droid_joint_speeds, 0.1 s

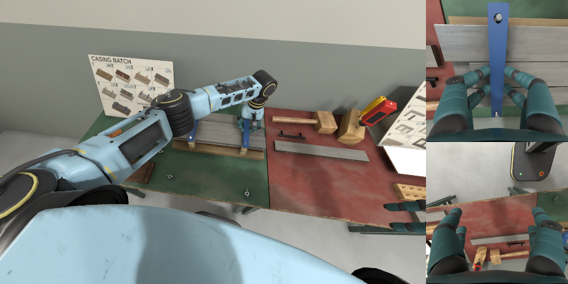R joints 81 121 -62 139 109 -99 -69, 244 -403 291, 0 0 -100, 0 100 0, 112, tips 19 -66 131, 19 66 131, -19 66 131, -19 -66 131. L joints 74 -5 -78 44 70 -90 -34, 544 -20 104, -4 4 -100, -13 99 4, 18, tips 18 17 130, 19 -17 130, -19 -17 130, -19 17 131. Torso joints 733. Base. Head 16 58. Camera 118 17 619, 51 15 -85, 27 -96 0

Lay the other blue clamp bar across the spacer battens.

[0.00, 0.01, 0.00, 0.00, 0.00, 0.00, -0.01, 0.00, 0.000, 0.000, 0.000, 0.000, 0.000, 0.000, 0.000, 0.000, 0.000, 0.000, 0.000, 0.000, -0.07, 0.23, 0.00, 0.46, -0.07, 0.09, 0.22, 0.97, 0.000, 0.000, 0.000, 0.000, 0.000, 0.000, 0.000, 0.000, 0.000, 0.000, 0.000, 0.000, 0.000, 0.000, 0.000, 0.00, 0.00, 0.00]
